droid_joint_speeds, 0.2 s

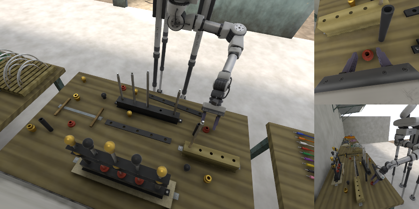R joints -94 90 109 103 110 27 -21, 749 332 855, 71 -1 -70, -1 -100 1, 55. Torso joints 665. Base. Camera 1247 164 1556, -61 -15 -78, -30 95 5

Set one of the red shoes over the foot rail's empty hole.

[0.10, -0.12, 0.12, -0.15, 0.16, -0.10, -0.06, 0.50, 0.022, 0.000, 0.000, 0.00]
